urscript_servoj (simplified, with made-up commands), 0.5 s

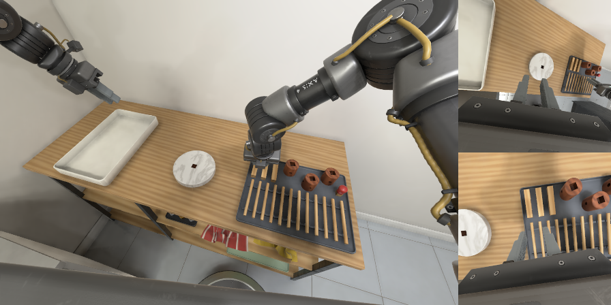R joints 110 -4 -133 105 -53 -10 -159, 532 -72 195, 35 -9 -93, -10 -99 5, 33. L joints 125 56 -123 85 -62 29 117, 594 426 392, 27 -36 -89, -19 -93 32, 24. Torso joints 856. Base. Camera 128 7 727, 64 6 -77, 9 -100 0
right: servoj([1.9193, -0.0733, -2.3268, 1.8407, -0.9208, -0.1722, -2.7775])
right: rq_move(179)
left: servoj([2.1771, 0.9820, -2.1452, 1.4900, -1.0741, 0.5124, 2.0428])
left: rq_move(199)
set_torso([0.856])
set_base([0.000, 0.000, 0.0000])

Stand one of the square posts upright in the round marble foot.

right: servoj([1.5511, -0.1277, -2.3861, 1.4875, -0.9595, -0.6101, -2.8295])
left: servoj([2.1797, 0.9839, -2.1448, 1.4933, -1.0762, 0.5125, 2.0437])
set_base([0.000, 0.000, 0.0002])
